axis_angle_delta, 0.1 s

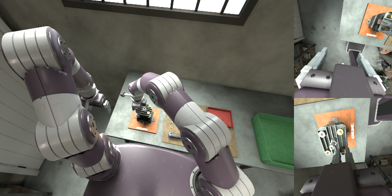R 396 149 975, 0 0 -100, -100 -6 0, 17. L 298 333 1089, 0 0 -100, 0 -100 0, 94. Base. Camera 11 17 1725, 54 11 -84, 21 -98 0

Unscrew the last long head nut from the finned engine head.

right position: 0.0 0.0 0.0; rotation: 0.04 -0.03 1.00 12.5; gripper: 0.0
left position: 0.0 0.0 0.0; rotation: 0.70 -0.71 0.01 0.1
base: 0.0 0.0 0.0
